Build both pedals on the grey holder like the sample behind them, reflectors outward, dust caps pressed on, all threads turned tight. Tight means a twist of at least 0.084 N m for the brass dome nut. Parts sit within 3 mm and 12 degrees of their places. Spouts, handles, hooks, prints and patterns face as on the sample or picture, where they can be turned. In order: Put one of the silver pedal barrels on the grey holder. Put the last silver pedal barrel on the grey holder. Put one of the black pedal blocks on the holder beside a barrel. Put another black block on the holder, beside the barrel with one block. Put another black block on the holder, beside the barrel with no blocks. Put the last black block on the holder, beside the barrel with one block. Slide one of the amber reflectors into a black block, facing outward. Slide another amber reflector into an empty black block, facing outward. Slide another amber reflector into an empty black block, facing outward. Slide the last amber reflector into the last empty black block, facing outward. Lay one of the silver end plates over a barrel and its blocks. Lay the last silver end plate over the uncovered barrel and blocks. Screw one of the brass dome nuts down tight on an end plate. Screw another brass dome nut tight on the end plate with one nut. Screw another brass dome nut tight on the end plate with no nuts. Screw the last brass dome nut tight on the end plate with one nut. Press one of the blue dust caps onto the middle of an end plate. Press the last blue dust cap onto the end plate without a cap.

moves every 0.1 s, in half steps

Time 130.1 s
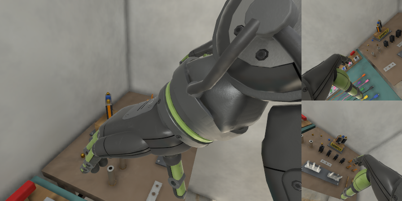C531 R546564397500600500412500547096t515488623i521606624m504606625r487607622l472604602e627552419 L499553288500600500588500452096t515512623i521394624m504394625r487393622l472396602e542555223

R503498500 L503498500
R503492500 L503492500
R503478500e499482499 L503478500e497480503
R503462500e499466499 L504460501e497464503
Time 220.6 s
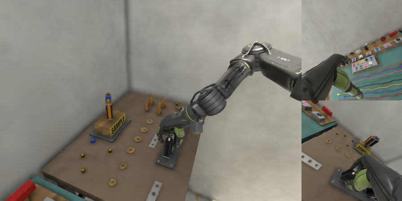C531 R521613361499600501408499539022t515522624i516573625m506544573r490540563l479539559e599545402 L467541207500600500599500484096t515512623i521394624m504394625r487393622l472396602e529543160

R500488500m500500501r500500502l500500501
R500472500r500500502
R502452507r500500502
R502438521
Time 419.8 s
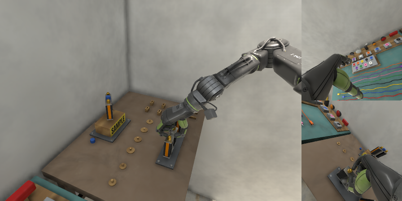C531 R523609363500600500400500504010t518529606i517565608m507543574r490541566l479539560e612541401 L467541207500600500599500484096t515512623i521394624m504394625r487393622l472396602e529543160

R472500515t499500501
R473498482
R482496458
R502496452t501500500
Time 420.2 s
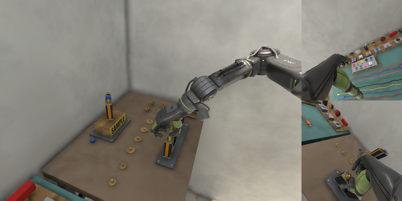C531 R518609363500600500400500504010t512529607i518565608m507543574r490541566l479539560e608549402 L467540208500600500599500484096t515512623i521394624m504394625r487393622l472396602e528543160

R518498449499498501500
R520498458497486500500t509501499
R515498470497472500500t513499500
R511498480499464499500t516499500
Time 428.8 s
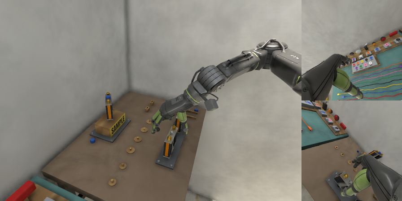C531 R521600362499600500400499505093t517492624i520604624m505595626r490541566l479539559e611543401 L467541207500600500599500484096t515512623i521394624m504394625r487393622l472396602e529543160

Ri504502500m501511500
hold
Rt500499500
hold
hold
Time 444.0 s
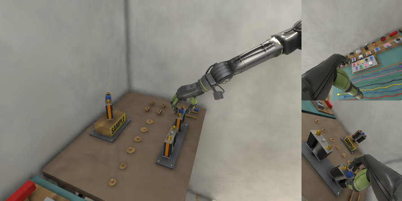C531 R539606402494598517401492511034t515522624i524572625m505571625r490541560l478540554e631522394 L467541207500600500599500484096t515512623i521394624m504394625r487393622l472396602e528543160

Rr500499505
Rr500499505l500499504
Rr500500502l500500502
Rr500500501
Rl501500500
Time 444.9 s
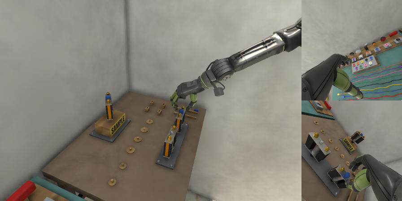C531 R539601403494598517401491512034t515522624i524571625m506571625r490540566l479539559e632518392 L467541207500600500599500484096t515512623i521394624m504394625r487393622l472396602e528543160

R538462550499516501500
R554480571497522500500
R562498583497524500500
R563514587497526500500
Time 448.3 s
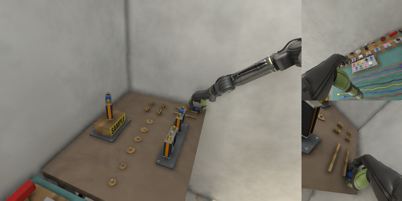C531 R568633445502599513420494560022t515528624i524566625m506563625r490540566l479539559e636536395 L467540207500600500599500484096t515512623i521394624m504394625r487393622l472396602e528543160

Rt500504500i500497501m500495500
Rt500504500i500497501m500495500
Rt500499500i500496500m500500499
Ri500494500
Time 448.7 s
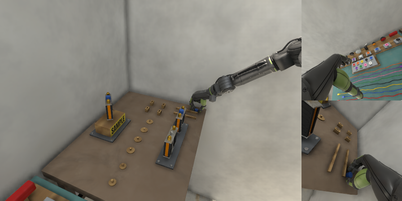C531 R568633445502599513420494560017t515529625i524563626m506560626r490540566l479539559e636536395 L467540207500600500599500484096t515512623i521394624m504394625r487393622l472396602e528543160

Ri500494500
Ri500494500
Ri499493499m500501500
Rt501510498i499495498m500497499r500500499
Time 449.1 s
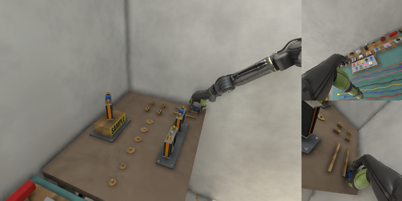C531 R568633445502599513420494560016t515528624i524557626m506561625r490540566l479539559e636536395 L467540207500600500599500484096t515512623i521394624m504394625r487393622l472396602e528543160

Rt502520494i498493496m500493497r500500497l500500498
Rt503524492i498492496m499491496
R500490497t503517495i498492497m499493498r500500497l501500497
R500476497500498500500t502517495i498491497m499492497r500500497
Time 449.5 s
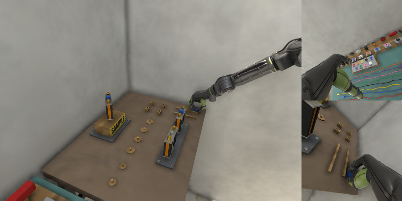C531 R568632445502599513420494560011t515532624i524557625m506560624r490540563l479539557e636536394 L467540208500600500599500484096t515512623i521394624m504394625r487393622l472396602e528543160

R500458494500494500500m500492497l501501498
R497442489500488500500t502518494r500500497l500500498
R487430476500484500500i498490496m500491496l500500498
R475420460500480500500r500501497l500500498
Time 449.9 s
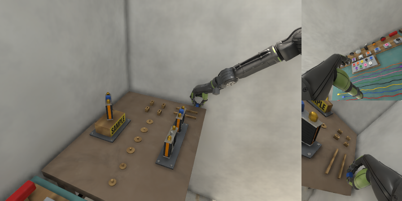C531 R567622443501599513416494553011t515532624i524556625m506560625r490540560l479539554e635524393 L467540208500600500599500484096t515512623i521394624m504394625r487393622l472396602e528543160

R466420443500478500500t503519494i497490496l500501498
R460428432500478500500t503521493i497490496m500490496r500501498l500501498
R457438426500478500500t503523492i497488496m500489495r500501498
R455446422499476501500t503524491i497488495l500501499e494456480
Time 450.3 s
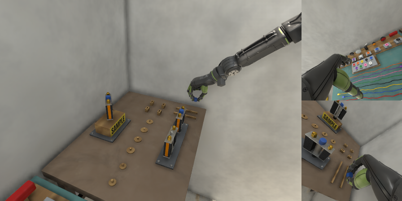C531 R559606429499599513408494539011t515532624i524556625m507560625r490541557l478540552e631508388 L467541207500600500599500484096t515512623i521394624m504394625r487393622l472396602e528543160

R454454418499476501500r500501499e500468483
R452460416500478500500r500502499l500501499e497476486
R452468414500478500500e494484492
R449472411499476501500
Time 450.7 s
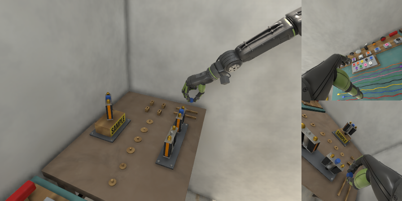C531 R549598411497599513403494522011t514532624i523556625m507560625r490543556l478542551e631503385 L467541207500600500599500484096t515512623i521394624m504394625r487393622l472396602e528543160

R449474411499476501500
R449480411500478500500
R449484411500478500500
R449488411499476501500
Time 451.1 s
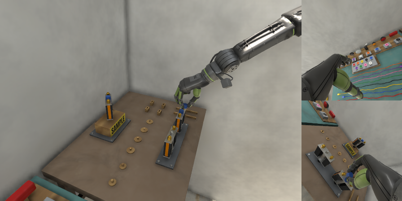C531 R538593392495599513400494505011t514532624i523556625m507560625r490543556l478542551e628506388 L467541207500600500599500484096t515512623i521394624m504394625r487393622l472396602e528543160

R449496411499478501500
R450504414500478500500
R455512422500480500500
R466522437499486501500m499488494
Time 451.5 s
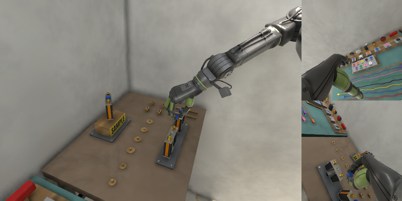C531 R528593376493599512401494491011t514532624i523556625m507560625r490543556l478542551e621518396 L467541207500600500599500484096t515512623i521394624m504394625r487393622l472396602e528543160

R476528458499492501500
R490528479
R498520493
R503508497i498489496
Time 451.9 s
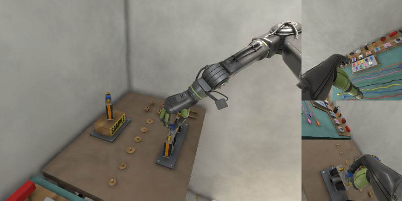C531 R524600368492599511401494486011t514532624i523556625m507559624r490543556l478542551e616528399 L467541207500600500599500484096t515512623i521394624m504394625r487393622l472396602e528543160

hold
hold
hold
hold
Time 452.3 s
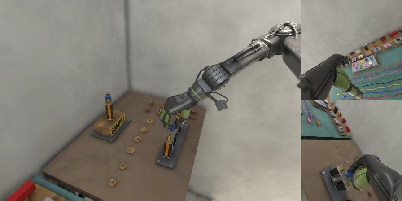C531 R524600368492599511401494486011t515532624i523556625m507560624r490543556l478542551e616528399 L467541207500600500599500484096t515512623i521394624m504394625r487393622l472396602e529543160

R503500497504500501500
R504504493510500501500
R504506493509500503500
R503506497506500503500
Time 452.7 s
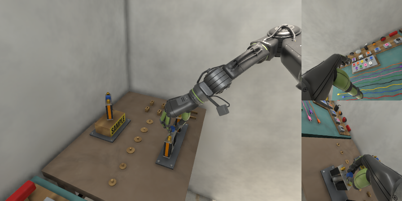C531 R524601367491598516401493485011t515532624i523556625m507560624r490543556l478542551e616530400 L467541207500600500599500484096t515512623i521394624m504394625r487393622l472396602e528543160

R503508497
R503510497
R503510500
R501510501
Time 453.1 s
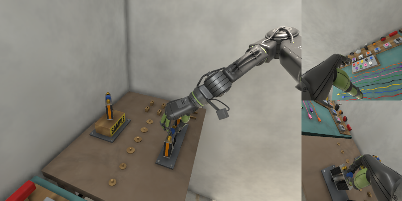C531 R524604367490598516401493485011t515532624i523556625m507560624r490543556l478542551e615532400 L467541207500600500599500484096t515512623i521394624m504394625r487393622l472396602e528543160

R501510499
R501508499
R503504500
hold
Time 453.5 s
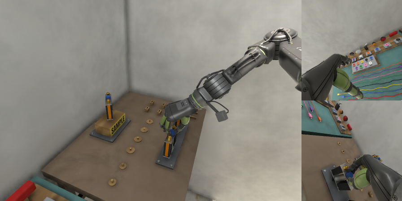C531 R524605367490598516401493485011t515532624i523556625m507560624r490543556l478542551e615533400 L467541207500600500599500484096t515512623i521394624m504394625r487393622l472396602e528543160

hold
hold
R501504499t505529487i498487494m498485492
R501510501t505531487i498486494m498484492
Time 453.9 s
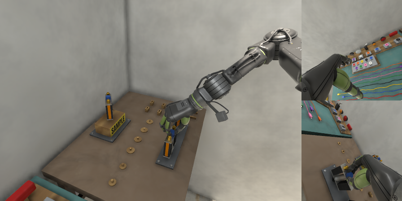C531 R524606367490598516401493485010t515532624i524556625m506559624r490543556l478542551e614533400 L467541207500600500599500484096t515512623i521394624m504394625r487393622l472396602e528543160

R501514501
R500516503
R500518503
R502520504t504531486i496486494m500487494
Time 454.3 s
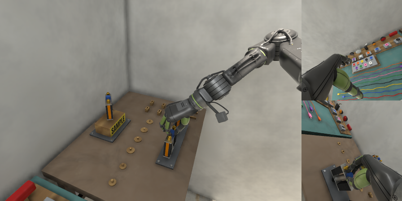C531 R524606367489598516401492485010t515531624i525554625m506558624r490543556l478542551e614534401 L467540207500600500599500484096t515512623i521394624m504394625r487393622l472396602e528543160

R502522504
hold
R502524504
hold
